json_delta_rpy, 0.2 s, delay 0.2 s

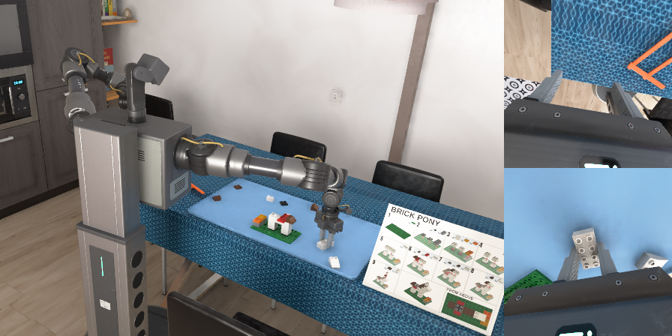R 348 -665 24, 0 0 -100, -51 -86 0, 31. L 450 350 188, 0 0 -100, -17 -99 0, 85. Base. Camera -1214 -964 1025, 84 34 -41, 40 -91 7

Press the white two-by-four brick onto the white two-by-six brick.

{"right": {"position": {"x": 12.4, "y": 5.1, "z": 14.7}, "rotation": {"roll": 0.0, "pitch": 0.0, "yaw": -3.0}, "grip": 0.19}}
